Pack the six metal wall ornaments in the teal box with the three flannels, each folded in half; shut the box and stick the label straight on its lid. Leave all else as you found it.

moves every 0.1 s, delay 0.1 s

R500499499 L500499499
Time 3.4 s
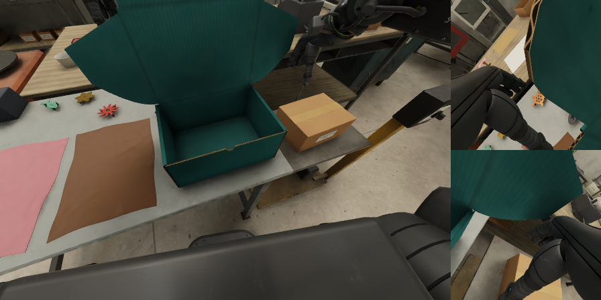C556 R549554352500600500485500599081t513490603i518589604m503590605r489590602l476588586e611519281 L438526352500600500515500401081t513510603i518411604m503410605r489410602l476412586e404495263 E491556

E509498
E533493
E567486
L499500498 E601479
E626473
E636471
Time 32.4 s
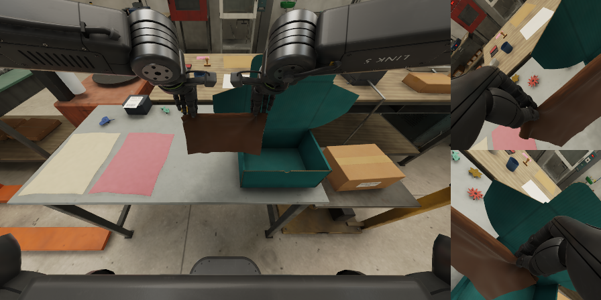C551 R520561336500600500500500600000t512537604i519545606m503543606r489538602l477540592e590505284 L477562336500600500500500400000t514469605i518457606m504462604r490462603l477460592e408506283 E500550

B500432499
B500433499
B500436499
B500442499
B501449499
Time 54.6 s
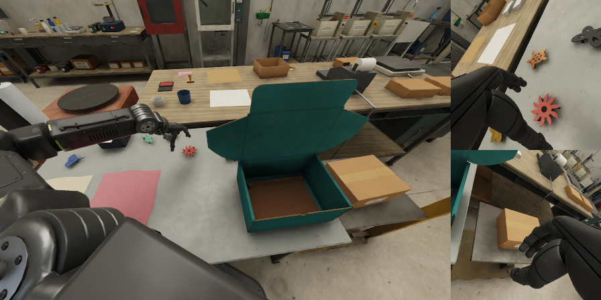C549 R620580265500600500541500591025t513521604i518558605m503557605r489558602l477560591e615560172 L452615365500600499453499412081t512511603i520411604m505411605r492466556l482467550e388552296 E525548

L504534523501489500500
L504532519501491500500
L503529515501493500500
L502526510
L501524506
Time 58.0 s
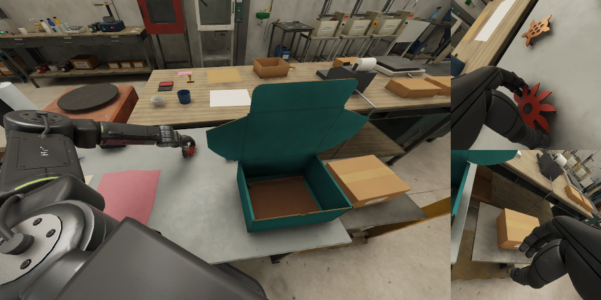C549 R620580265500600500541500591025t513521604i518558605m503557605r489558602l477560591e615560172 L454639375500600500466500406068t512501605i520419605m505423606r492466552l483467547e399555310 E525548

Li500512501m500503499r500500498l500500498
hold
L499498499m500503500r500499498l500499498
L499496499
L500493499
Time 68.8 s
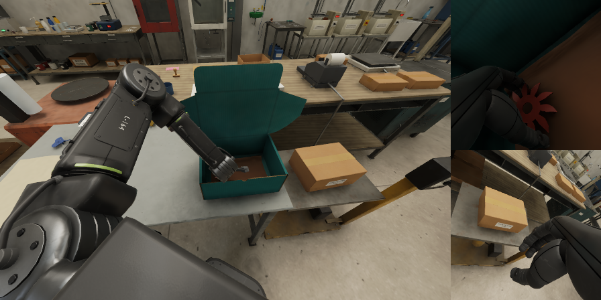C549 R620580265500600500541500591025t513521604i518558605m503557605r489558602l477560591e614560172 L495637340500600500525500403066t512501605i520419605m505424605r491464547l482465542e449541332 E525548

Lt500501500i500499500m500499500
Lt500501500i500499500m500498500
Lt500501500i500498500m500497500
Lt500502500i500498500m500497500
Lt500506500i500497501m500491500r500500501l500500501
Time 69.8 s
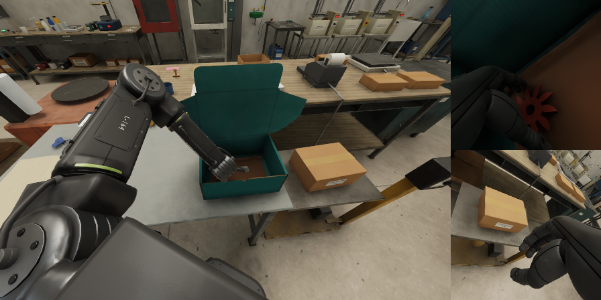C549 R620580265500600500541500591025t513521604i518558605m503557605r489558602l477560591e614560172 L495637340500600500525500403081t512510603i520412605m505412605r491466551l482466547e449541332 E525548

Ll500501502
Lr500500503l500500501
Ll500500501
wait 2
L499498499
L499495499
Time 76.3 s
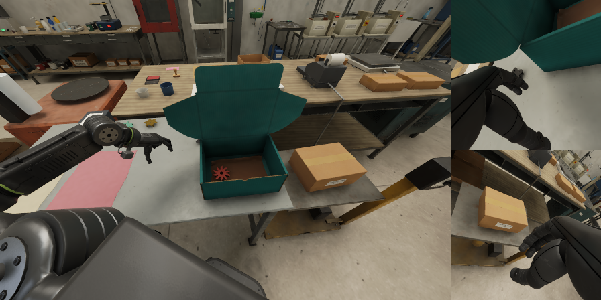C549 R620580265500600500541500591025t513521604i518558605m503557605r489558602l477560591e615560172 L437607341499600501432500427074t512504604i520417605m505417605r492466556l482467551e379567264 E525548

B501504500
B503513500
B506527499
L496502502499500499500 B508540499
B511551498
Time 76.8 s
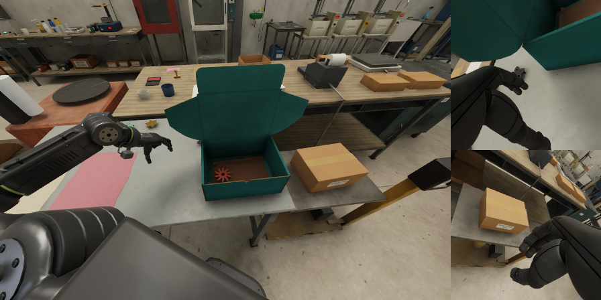C548 R619581266499600501541500591025t513521604i518558605m503557605r489558602l477560591e613560174 L437607342499600501432500427074t512504604i520417605m505417605r492466556l482467551e377568265 E525548

B512558498
B513562498
B512561499
B512556499
B510547499
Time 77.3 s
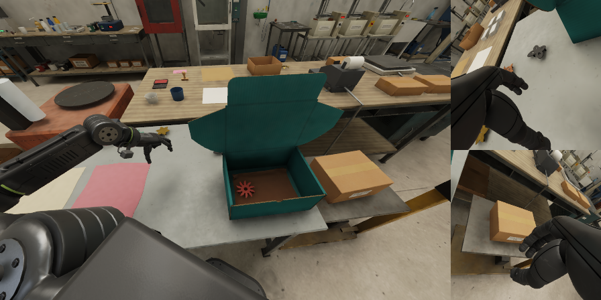C549 R620580265500600500541500591025t513521604i518558605m503557605r489558602l477560591e613560173 L438608341500600500432500427074t512504604i520417605m505417605r492466556l482467551e378568265 E525548

B508536499
B505522499
hold
hold
hold
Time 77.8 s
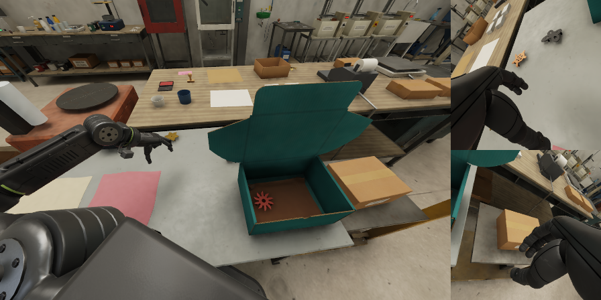C549 R621580264500600500542500591025t513521604i518558605m503557605r489558602l477560591e616560171 L438608341500600500432500427074t512504604i520417605m505417605r492466556l482467551e381568263 E525548

hold
hold
hold
L499500500
hold
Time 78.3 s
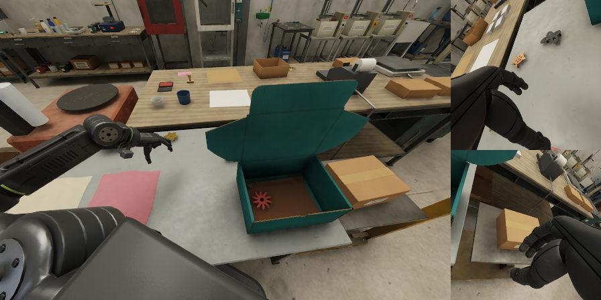C549 R620580265500600500541500591025t513521604i518558605m503557605r489558602l477560591e615560172 L437607341500600500432500427074t512504604i520417605m505417605r492466556l482467551e379568264 E525548

hold
L502500502
L504501506500501500500
L509503512501502501500
L515504518501504501500
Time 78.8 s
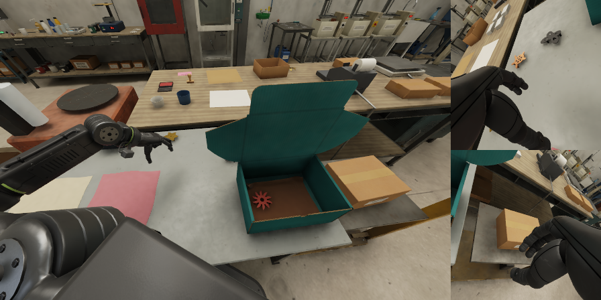C549 R620580265500600500541500591025t513521604i518558605m503557605r489558602l477560591e615560172 L438607342500600500432500427074t512504604i520417605m505417605r492466556l482467551e379567265 E525548

L521506524502505501500
L524507529502506501500
L526508531502506501500
L527508532502506501500
L528508533502507501500
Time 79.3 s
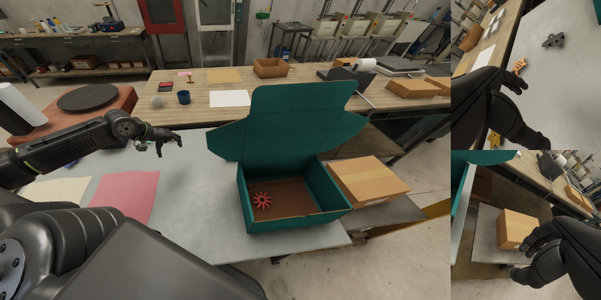C549 R620580265500600500541500591025t513521604i518558605m503557605r489558602l477560591e615560172 L446610352498600502427500432074t512504604i520417605m505417605r492466556l482467551e382559282 E525548

L528507533502507502500
L528508533502507502500
L528508532503506501500
L527509531503506501500
L526509530503506501500e527491537
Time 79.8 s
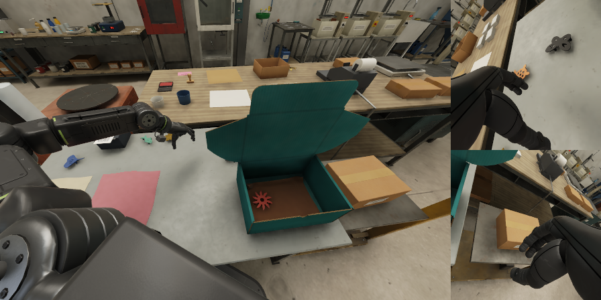C549 R620580265500600500541500591025t513521604i518558605m503557605r489558602l477560591e615560172 L456613364496600503421499438074t512504604i520417605m505417605r492466556l482467551e389551297 E525548

L525509529502505501500e528496535
L525511527501504500500e528502532
L525512526501504500500e529502530
L524513525501504500500e529501527
L524513525502504500500
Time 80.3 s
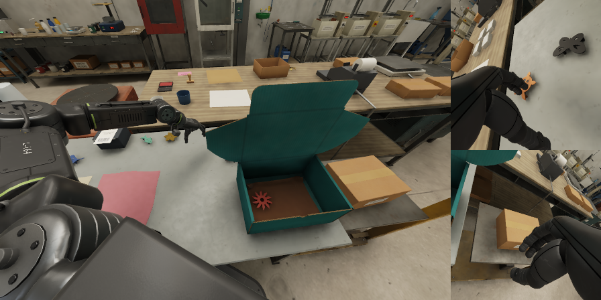C549 R620580265500600500541500591025t513521604i518558605m503557605r489558602l477560591e615560172 L466617376496600505417499444074t512504604i520417605m505417605r492466556l482467551e400549310 E525548

L523512524502503500500
L523513524502503500500
L523513524501503501500
L523513525501504501500
L523512525501504501500
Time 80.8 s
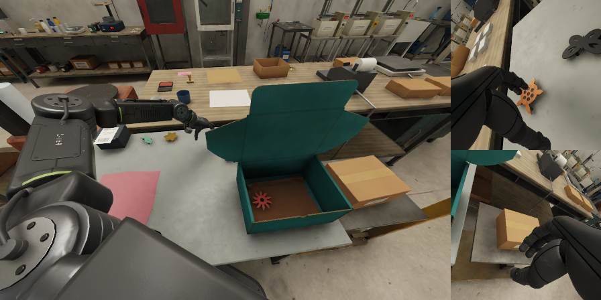C549 R620580265500600500541500591025t513521604i518558605m503557605r489558602l477560591e614560172 L475623386496600507415500448074t512504604i520417605m505417605r492466556l482467551e411551320 E525548

L523512525502504500500
L523513524502503500500
L521512521502503500500
L519511519
L514508514501502500500
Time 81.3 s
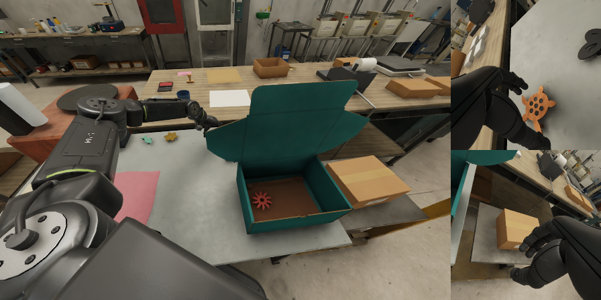C549 R620580265500600500541500591025t513521604i518558605m503557605r489558602l477560591e614560171 L484628395495600508412500452074t512504604i520417605m505417605r492466556l482467551e424557327 E525548

L510506510
L505503505
L502501502
hold
hold
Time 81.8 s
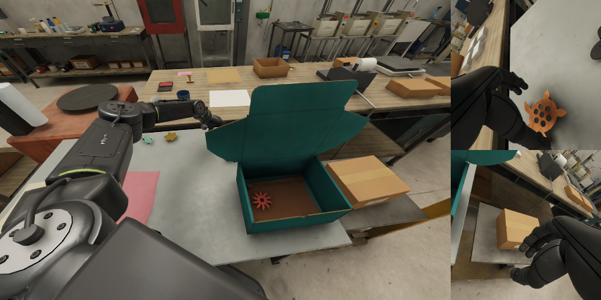C549 R619580265500600500541500591025t513521604i518558605m503557605r489558602l477560591e614560171 L488630400495599509411500454074t512504604i520417605m505417605r492466556l482467551e431560329 E525548

hold
L500500499
L500502500
L499504500
L499507500
L499510500
L499512500
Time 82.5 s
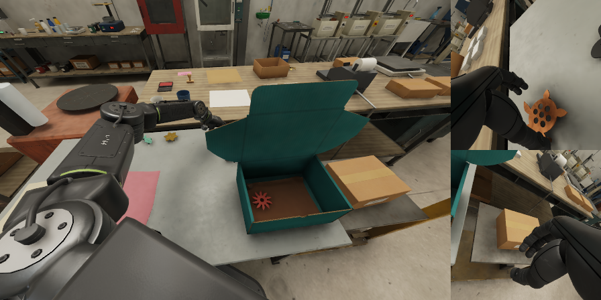C549 R620580265500600500541500591025t513521604i518558605m503557605r489558602l477560591e614560171 L488632400495599509411500454074t512504604i520417605m505417605r492466556l482467551e432561329 E525548

L499513500
L499513500e507505500
L499512499e507506501
L499511499
L499508500
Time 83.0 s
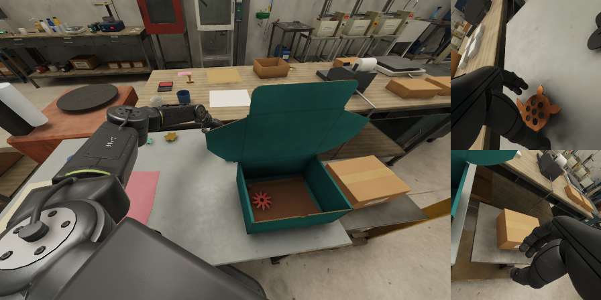C549 R620580265500600500541500591025t513521604i518558605m503557605r489558602l477560591e614560171 L488637400495599509411500454074t512504604i520417605m505417605r492466556l482467551e434564329 E525548

L499506500
hold
Lt500497500m500502500
Lt500497501
hold
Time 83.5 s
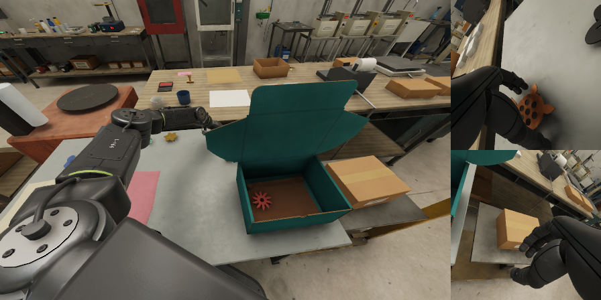C549 R620580265500600500541500591025t513521604i518558605m503557605r489558602l477560591e614560171 L488639401495599509411500454076t513505604i520417605m505416605r492466556l482467551e435566329 E525548

Lm500502501
hold
Lt500499500i500504500
Lt500501500i500506500m500500499
Lm500499500
Li500506500
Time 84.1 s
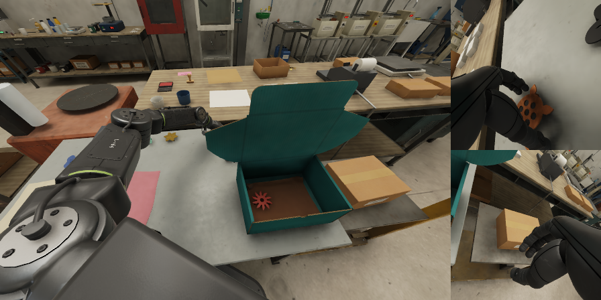C549 R620580265500600500541500591025t513521604i518558605m503557605r489558602l477560591e614560171 L488639401495599509411500454074t513506604i520422605m505416605r492466556l482467551e435566329 E525548

Li500506500
Li500501500
Lt500491502i500502501m500504500r500500499l501500499
Lt500484502i500505500m500507500r500500497l501500498
Lt500480502i499509500m500509500
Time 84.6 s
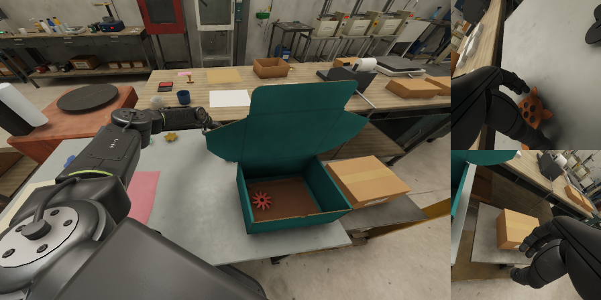C549 R620580265500600500541500591025t513521604i518558605m503557605r489558602l477560591e614560171 L488639401495599509411500454067t513501606i520426606m505418606r492466555l482467550e435566329 E525548

Lt500485501i499510500m500508500l501500498
Lt500489499i499510499m500507499r500500498l501500498
Lt500493498i500510499m500506499r500500498
Lt500493498i500509499m500505499r500500498l500500498
Lt501489497i500507499m500508499r500500498l500500498
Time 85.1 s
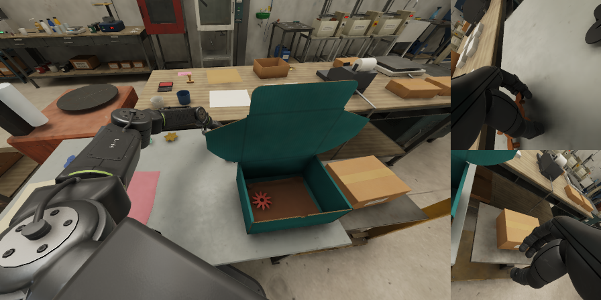C549 R620580265500600500541500591025t513521604i518558605m503557605r489558602l477560591e614560171 L488639401495599509411500454038t513485605i519439605m505429605r492466552l483467547e435566329 E525548

Lt501488497i500509499m500512499r500500498l500500498
Lt500495499i500506500m500508500r500500498l500500498
Lt500499500i500505500m500505500r500499498
Lt500498500i500505500m500504500l500499499
L499499498t500494498i500506499m500506499r500499499l500499499
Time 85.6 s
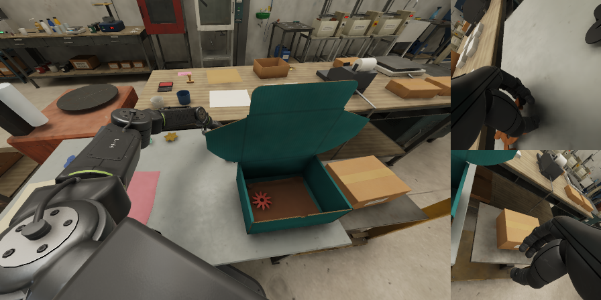C549 R620580265500600500541500591025t513521604i518558605m503557605r489558602l477560591e614560171 L488639401495599509411500454019t513475603i519449604m505440604r492466549l482467544e435566329 E525548

Lt500491498i500506499m500507499r500499499
Lt501490497i499506498m500507498l500499499
L499499499t501491498i499505499m500506499
Li499505499m500505499r499499499
Li500504500l500499499
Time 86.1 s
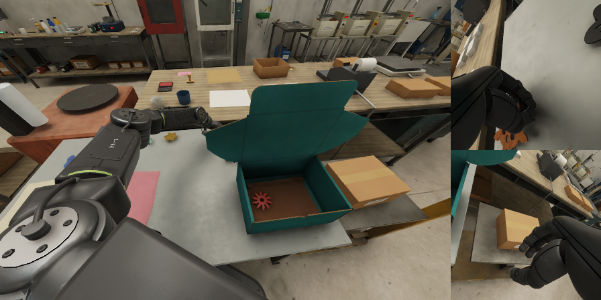C549 R620580265500600500541500591025t513521604i518558605m503557605r489558602l477560591e614560171 L488639400495599509411500454000t514465601i519456603m505449603r492465548l482465543e435566329 E525548

Lt499505502i500501501m500498502r500499498
Lt499506502i501500501r500499500l500499500
Li500501501m500498502r500500502l501501502
Lt501495499i499504499m500503499r500501503
Lt502487496i498507497m500507497r500501502
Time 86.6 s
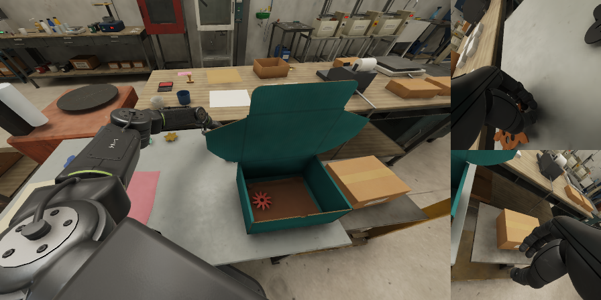C549 R620580265500600500541500591025t513521604i518558605m503557605r489558602l477560591e614560171 L488639400495599509411500454003t513469603i519458605m505449604r492464548l482465544e435566329 E525548

Lt502487495i499507497m500507497r500500499
Lt501494498i500505498m500503499l500500498
Lt500504501i500501500m500497502r500499498
Lt500505502r500500499l500499500
Lt500503502i499501500r500500501l500500502
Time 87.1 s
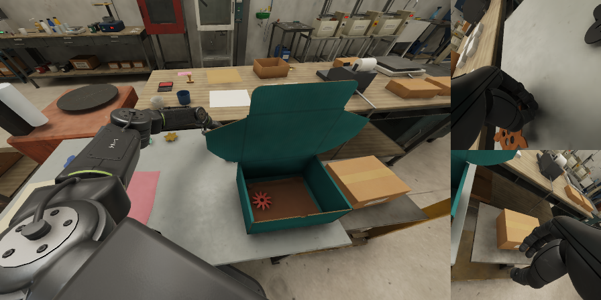C549 R620580265500600500541500591025t513521604i518558605m503557605r489558602l477560591e614560171 L488639400495599509411500454000t512467603i520459605m505452604r492464547l482465543e435566329 E525548

Lt501496499i499504499m500501500r500501503
Lt502488496i498507498m500505498r500501502
L500498499t502486494i498508497m499507497r500500499l500500499
L500497498t501495498i499504498m500502499
Lt501502501i500501499m500498501l500499498
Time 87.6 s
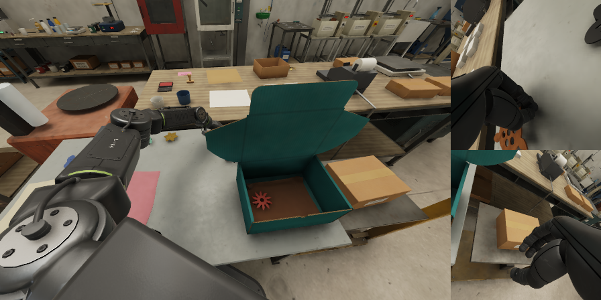C549 R620580265500600500541500591025t513521604i518558605m503557605r489558602l477560591e614560171 L488639400495599509411500454000t512463602i519460605m505455603r492465548l482466544e435566329 E525548

L499498499m500497502l501500500
L499499499t501501502i501499500m500501502r500502508l501502507
hold
Lt501498501m500504500
Li499499500m500501500
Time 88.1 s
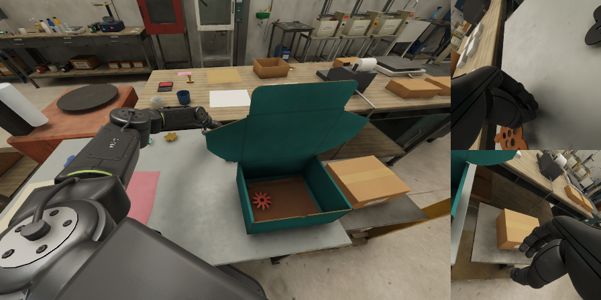C549 R620580265500600500541500591025t513521604i518558605m503557605r489558602l477560591e614560171 L488639400495599509411500454000t512466604i520458605m505455605r492467555l482467549e434565329 E525548

Lt501494498i498504499m500503499r500499499l500500499
Lt502487495i498508498m500506497r500500497l500500498
L500499498t502487495r500500498
Lt501494497i499503498m500502498
L500499497t500503500i500495501m500498500r500500502l500500501
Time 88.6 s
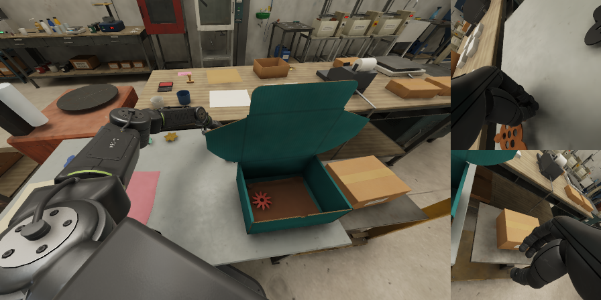C549 R620580265500600500541500591025t513521604i518558605m503557605r489558602l477560591e614560171 L488639400495599509411500454000t512463603i521459605m506457604r492466553l482467548e434565329 E525548

L501499495t500506501i500492501m500496501
L501499493i500495500
L502499492t500504501l500500501
L502500491
L503500490
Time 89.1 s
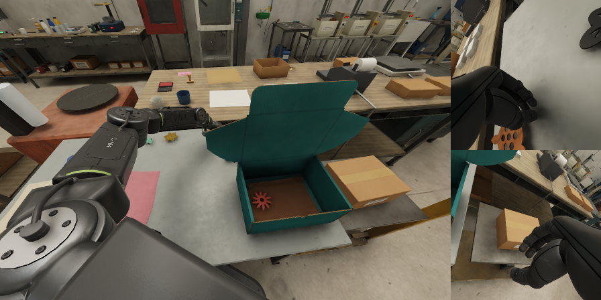C549 R620580265500600500541500591025t513521604i518558605m503557605r489558602l477560591e614560171 L489639398495599509411500454003t512468604i520453605m506453605r492466555l482467550e433565329 E525548

L503500490
L503499489
L502500490
L502499490
L502499492
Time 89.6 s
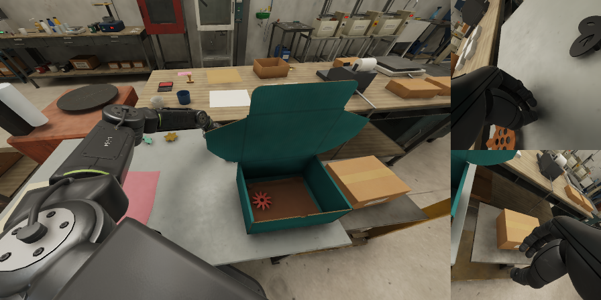C549 R620580265500600500541500591025t513521604i518558605m503557605r489558602l477560591e614560171 L490639395495599509411500454003t512469604i520453605m506453605r492466555l482467550e431563328 E525548

L501499494
hold
L500500497
hold
hold
hold
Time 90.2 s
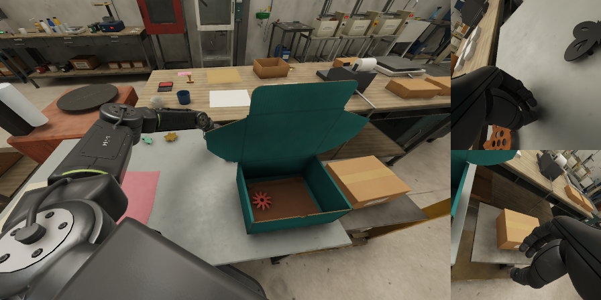C549 R620580265500600500541500591025t513521604i518558605m503557605r489558602l477560591e614560171 L491639393495599509411500454003t512469604i520453605m506453605r492466555l482467550e430562328 E525548

L499497499500499500500t500504500i500496500m500496500
L499495499500497500500t500510500i500490500m500490500
L498491500499493499500t500515500i500485500m500485500
L497487500499490499500t500518500i500483500m500483500
L496483501499486498500t500518500i500482500m500482500
L495481501499484499500t500518500i500482500m499482500
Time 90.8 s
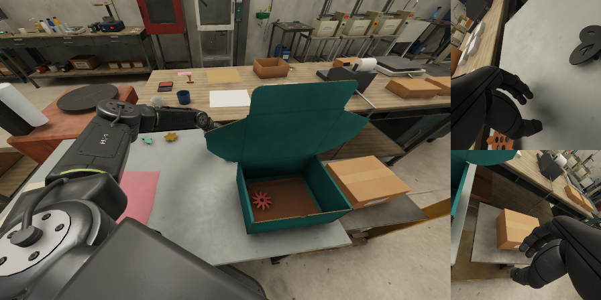C549 R620580265500600500541500591025t513521604i518558605m503557605r489558602l477560591e614560171 L490637393495600508415500448037t512485605i520436605m506435605r492466555l482467550e429560328 E525548

L495482502498483499500t500518500i500482500m499482500
L495484504498482499500t501517499i500485499m500483500
Re501499502 L495489506499482498500e501492501
Re501499502 L494493508499482498500i499496499e501499500
L494496509499482498500e502503501
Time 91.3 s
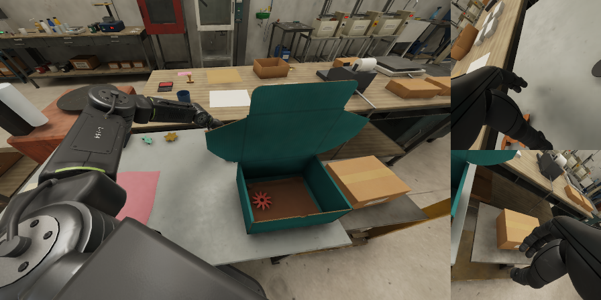C549 R620580265500600500541500591025t513521604i518558605m503557605r489558602l477560591e614560171 L488631395495600505429500430081t513509604i520412605m505411606r492466555l482467550e429552329 E525548

L494498510499481499500i500499500
L494499511500481499500
L494500511500481499500
L493500511500482499500
L493500511500482498500
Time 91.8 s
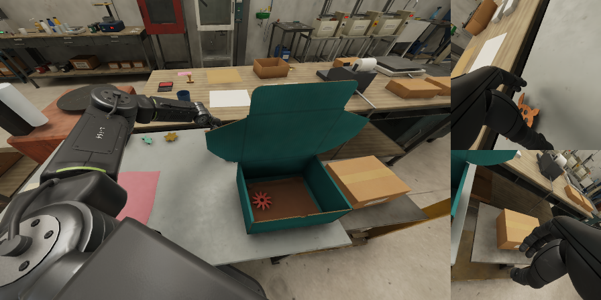C549 R620580265500600500541500591025t513521604i518558605m503557605r489558602l477560591e614560171 L486630400496600503451501413081t513510603i520411604m506410606r492466555l482467550e430552329 E525548

L493500511500482499500
L493500511500481499500
L493500511500481499500
L494500510500482498500
L494499511500482498500
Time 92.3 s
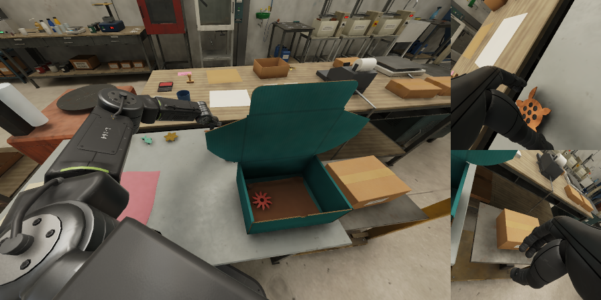C549 R620580265500600500541500591025t513521604i518558605m503557605r489558602l477560591e614560171 L484631404498600501474501404081t513510603i520411604m506410606r492466555l482467550e433554330 E525548

L494500510500482499500
L493500511500481499500e515502503
L494500510500482499500e517501504
L494499510500483499500
L495499509500485499500
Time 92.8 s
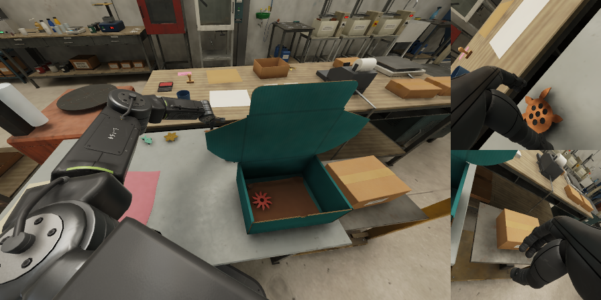C549 R620581265500600500541500591025t513521604i518558605m503557605r489558602l477560591e614560171 L482631408499600501495501400081t513510603i520411604m506410606r492466555l482467550e437555331 E525548

L496499506500488499500
L496500504500492499500
hold
L498499501500498500500
L499499500
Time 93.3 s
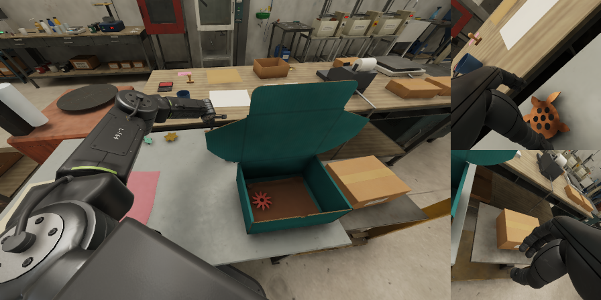C549 R619581265500600500541500591025t513521604i518558605m503557605r489558602l477560591e614560171 L480631410500600500509500400081t513510603i520411604m506410606r492466555l482467550e441555331 E525548

hold
hold
L499501499
L499502499
L499504499
L499506499
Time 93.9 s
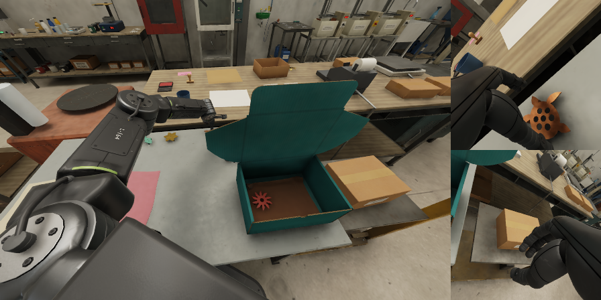C549 R619581265500600500541500591025t513521604i518558605m503557605r489558602l477560591e614560171 L480632411500600500509500400081t513510603i520411604m506410606r492466555l482467550e441556331 E525548

L500509499
L500511499
L500512499
L499512500
L499511500
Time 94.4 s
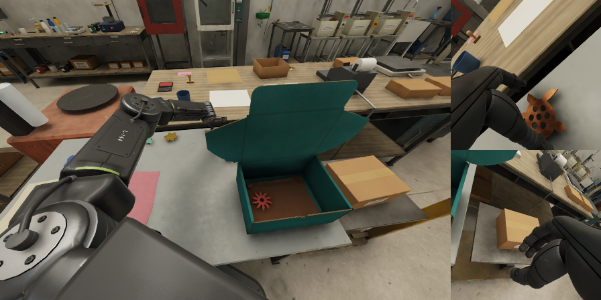C549 R619581265500600500541500591025t513521604i518558605m503557605r489558602l477560591e614560171 L480635411500600500509500400081t513510603i520411604m506410606r492466555l482467550e442558331 E525548

L499510499
L499507499
L499505499
L499503499
hold
